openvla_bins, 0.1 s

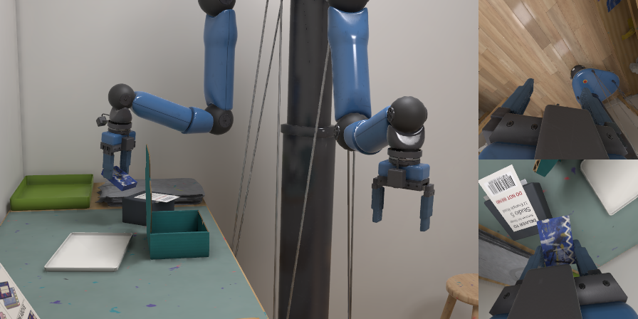R -358 37 1865, -12 95 28, -54 17 -83, 57. L 340 128 1350, -2 98 18, -80 -12 58, 94. Base. Camera 527, 2 -98 -18

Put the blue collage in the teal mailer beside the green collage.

145 126 134 127 148 135 140 128 128 128 128 128 128 255 128 128 128
